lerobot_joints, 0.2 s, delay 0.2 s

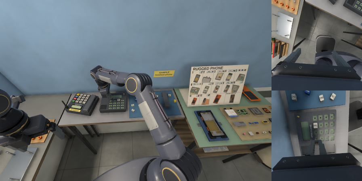R joints -16 69 10 46 -35 81 140, 613 -37 83, -5 -13 -99, -95 30 0, 14. L joints -31 -10 -13 112 -21 85 21, 300 232 289, 0 0 -100, 0 -100 0, 110. Torso joints 538. Base. Camera 48 -28 703, 65 -25 -72, -35 -93 0
{"right_j1.pos": -16.2, "right_j2.pos": 68.6, "right_j3.pos": 10.2, "right_j4.pos": 46.4, "right_j5.pos": -34.7, "right_j6.pos": 81.3, "right_j7.pos": 139.5, "right_grip.pos": 13, "left_j1.pos": -30.9, "left_j2.pos": -10.3, "left_j3.pos": -13.1, "left_j4.pos": 112.1, "left_j5.pos": -21.5, "left_j6.pos": 84.9, "left_j7.pos": 21.3, "left_grip.pos": 100, "t1.pos": 538.4, "forward.pos": 0.0, "left.pos": 0.0, "turn_left.pos": 0.0}

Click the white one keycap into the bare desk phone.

{"right_j1.pos": -15.9, "right_j2.pos": 68.5, "right_j3.pos": 10.1, "right_j4.pos": 47.2, "right_j5.pos": -34.7, "right_j6.pos": 80.4, "right_j7.pos": 139.6, "right_grip.pos": 0, "left_j1.pos": -30.9, "left_j2.pos": -10.3, "left_j3.pos": -13.1, "left_j4.pos": 112.1, "left_j5.pos": -21.5, "left_j6.pos": 84.9, "left_j7.pos": 21.3, "left_grip.pos": 100, "t1.pos": 538.5, "forward.pos": 0.1, "left.pos": 0.0, "turn_left.pos": 0.0}
